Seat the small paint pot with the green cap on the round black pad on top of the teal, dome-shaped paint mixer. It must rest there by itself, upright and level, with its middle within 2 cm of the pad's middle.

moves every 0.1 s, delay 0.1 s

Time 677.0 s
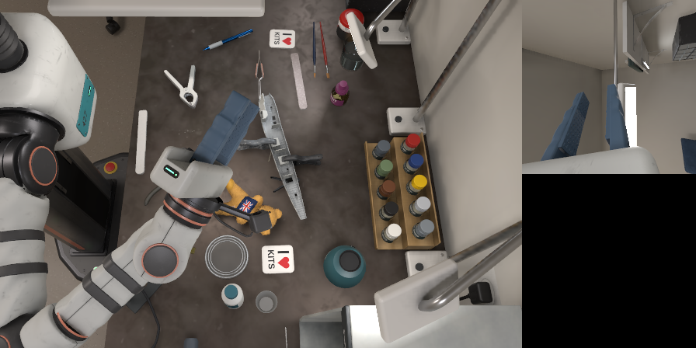C567 R498614323553457573524590535034e414667256

R512483487515505509500
R515481485512506511500
R516480483511506513500
R518482481511506514500
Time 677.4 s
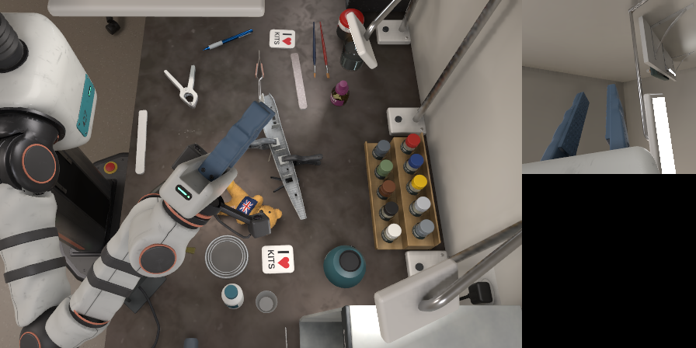C567 R504607317565452559514584553034e421677260

R520484480511506515500
R522486481510504515500
R523488482510503516500
R525490485510503516500
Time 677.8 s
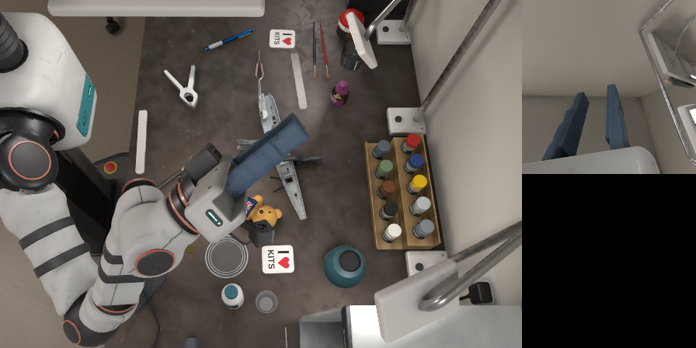C567 R512601308578460548499576565034e435681267

R527495491509502516500
R531505501508501517500
R534516510508501518500
R535528517507502517500
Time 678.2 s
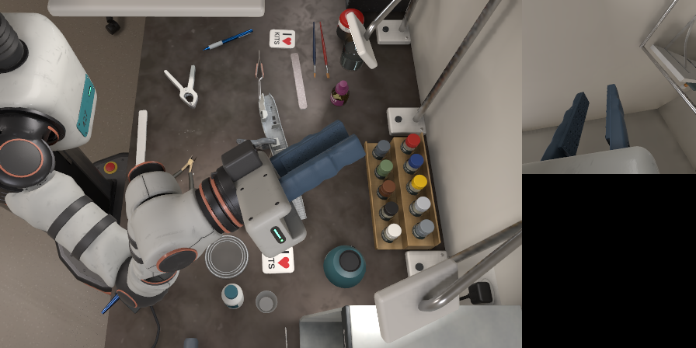C567 R525601306587475543481564574034e453679281

R535537520507502517500
R534542519507503517500
R533543517506504516500
R531544516506504516500
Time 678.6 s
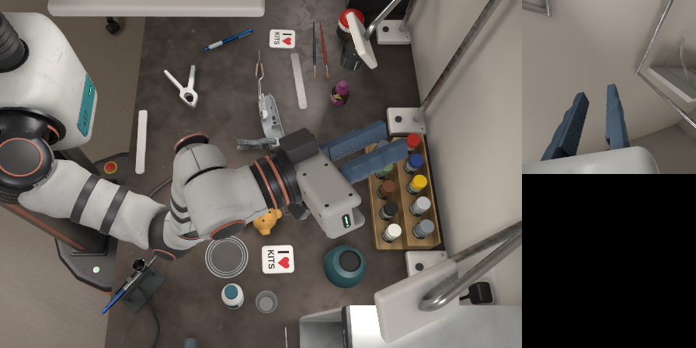C567 R542620315592496538468548582034e464683305

R530545516506504517500
R528546517506505517500
R526547518505505517500
R524547518504506517500
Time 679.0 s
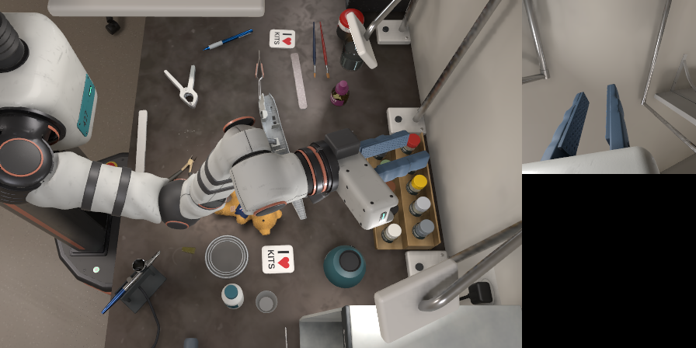C567 R555641323593517533463530588034e465685318

R522548519504506517500
R518549521504506517500
R515549522503507517500
R512549523503507517500
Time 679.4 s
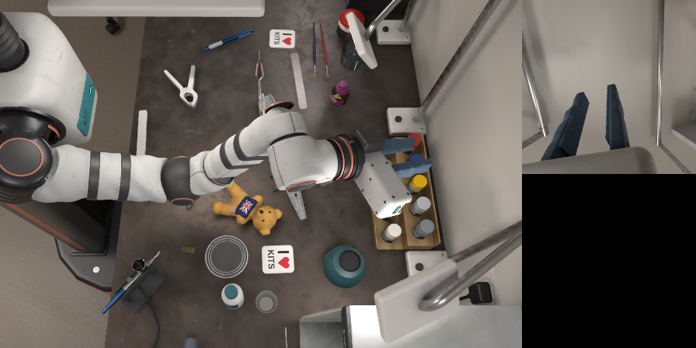C567 R563660330589536528465517592034e465685326

R509549524502507517500
R505550524501507516500
R502550525501506516500
R498550525501506515500
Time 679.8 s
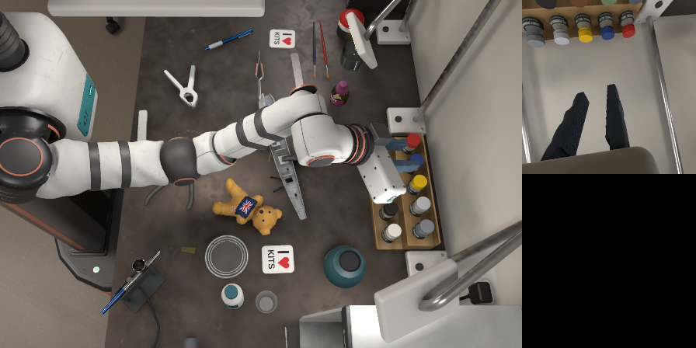C567 R567685342578559520472504596034e464683337

R496546524501506514500
R495536520500505511500
R495523513499503507500
R496511506
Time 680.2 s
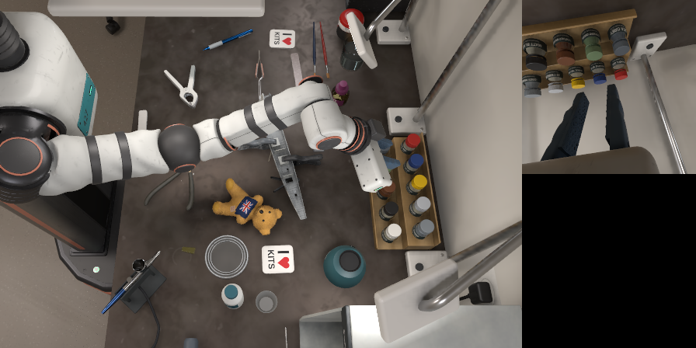C567 R566700350570570515479500598034e463681341

R498503502500501501500
hold
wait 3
R498499501
hold
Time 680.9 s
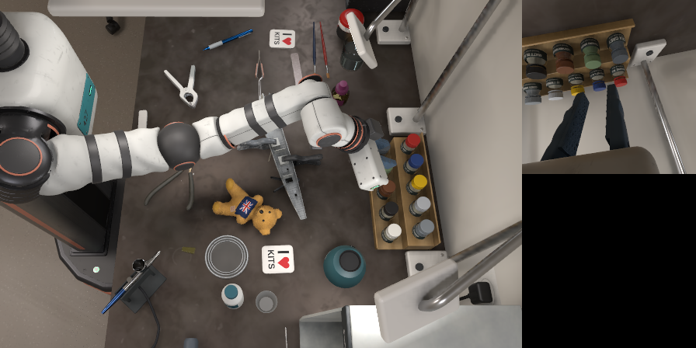C567 R565702350568571514480500598034e463681342

hold
hold
R504504501
R510509501500500499500
R511516502500500498500
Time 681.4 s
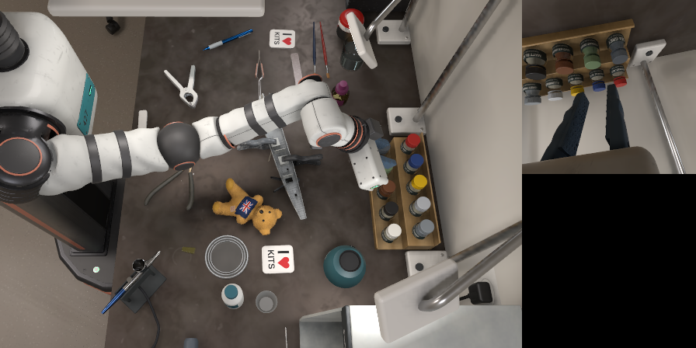C567 R567704351568571514480500598034e464679341

R508521502
R504522502500500498500
R502519501
R500515500
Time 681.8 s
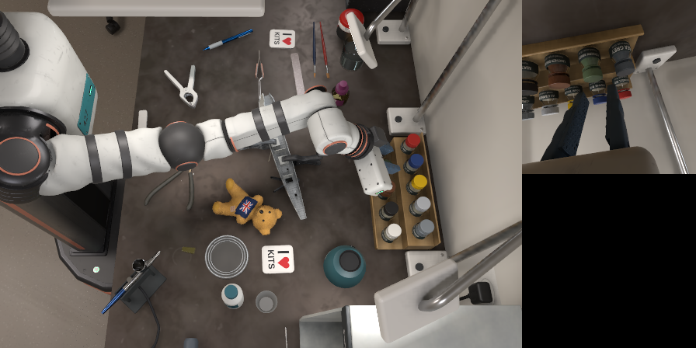C567 R570713351570570515480500598034e464679340

R499510500
R499507499
R500505498
R500503498
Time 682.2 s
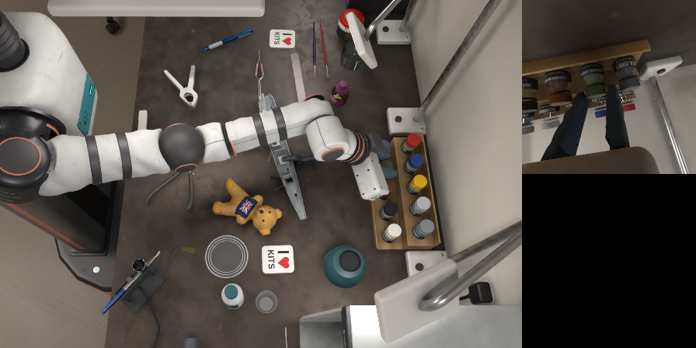C567 R570717351570570514480500598034e464679340

hold
hold
R498499501500500500486
hold
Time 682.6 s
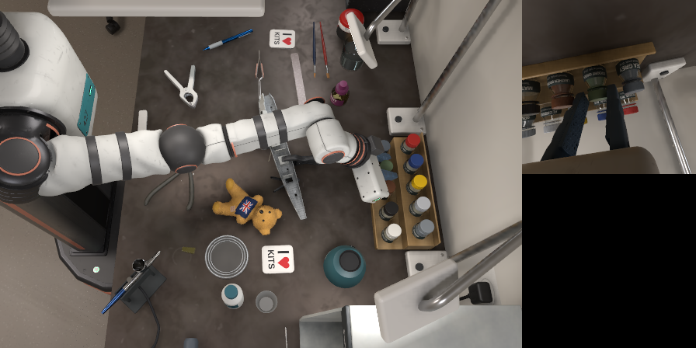C567 R570718350570570514480500598034e465679340

R499499501
hold
hold
hold
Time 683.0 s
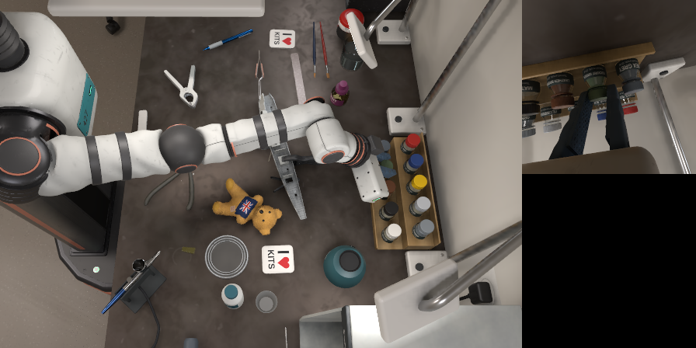C567 R570718350570570514480500598027e465679340

hold
R499499500500500500504
hold
hold
R499499501
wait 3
R498491501
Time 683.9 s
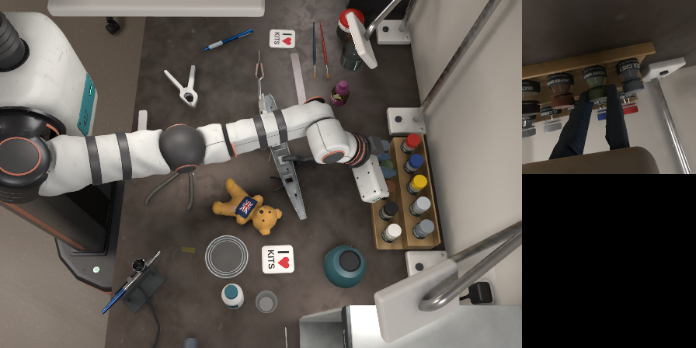C567 R570718350570570514480500598027e465679340

R498481500
R495472496500504499500
R493467491500509499500
R489469483500513500500
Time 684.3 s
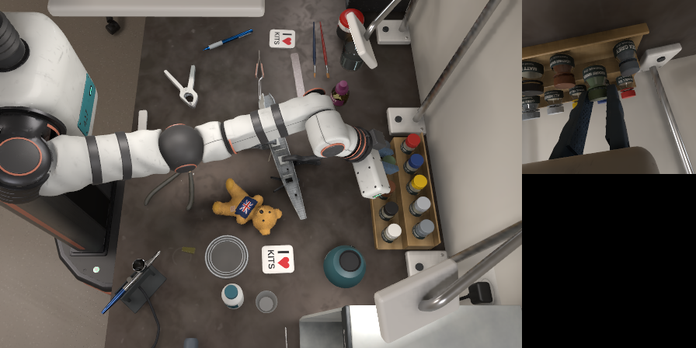C567 R569707348572569510487500599027e463681341

R487472476500515501500
R485479470500517500500
R484485466500517500500
R483490464500517500500
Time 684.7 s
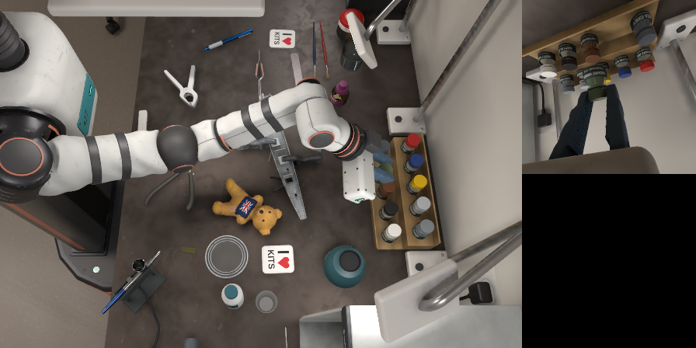C567 R564698338572569495508499600027e462684342

R482493463499517501500
R483495462499517501500
R483497461500517500500
R483499461500518500500
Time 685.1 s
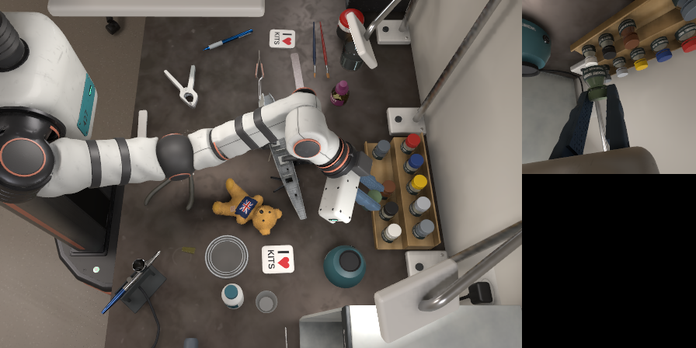C567 R555695319568569475535499594027e460689338

R482501461499518500500
R483502463499517500500
R484503465500516501500
R486503471500513501500
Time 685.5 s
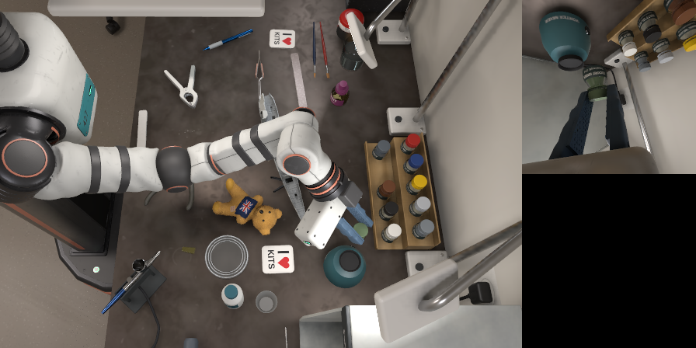C567 R548696303559570459557499582027e460692334

R489502479499509500500
R494501490499505500500
hold
R499499501
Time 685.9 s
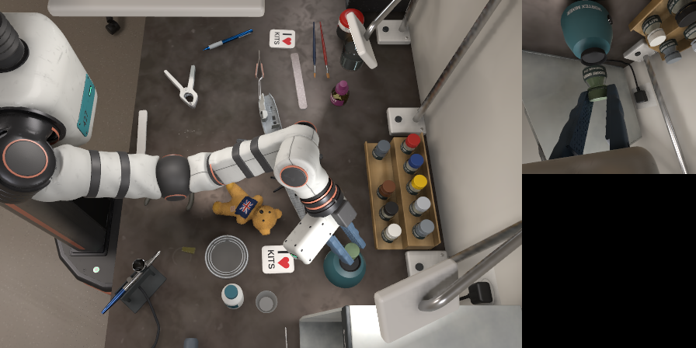C567 R546697297555570454564500576027e459693331

hold
hold
R502502498
R505506496
R505508497
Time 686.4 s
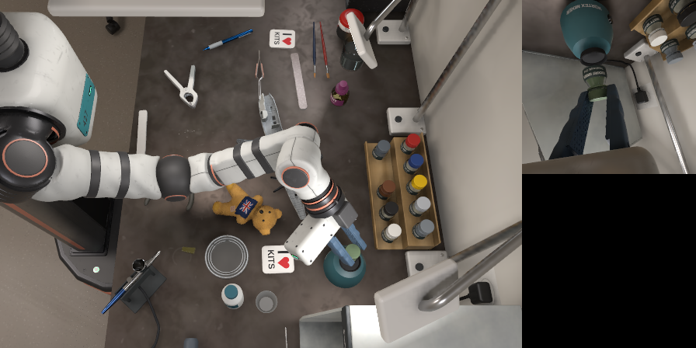C567 R547699296555570454564500576027e460693330

R502509499
R499508501
R499506501
R499503501
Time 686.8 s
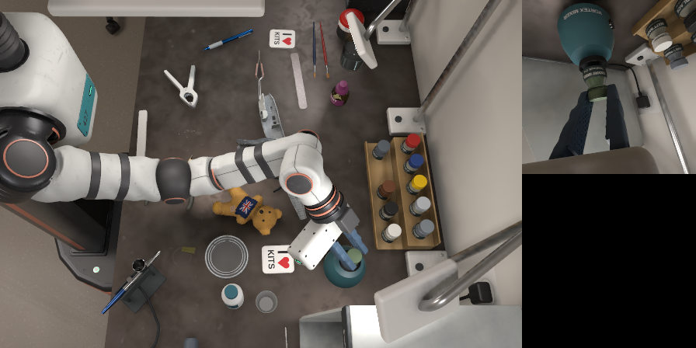C567 R547702296555570454564500577027e459694330

R499502501
hold
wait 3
R499499501500500500519
hold
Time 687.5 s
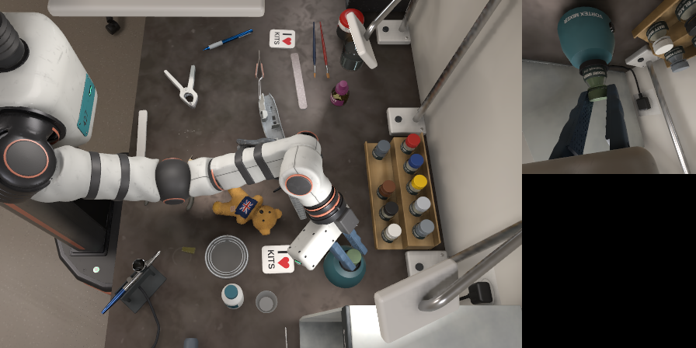C567 R547703296555570454564500577027e459695330

hold
hold
R499498501
R499495503
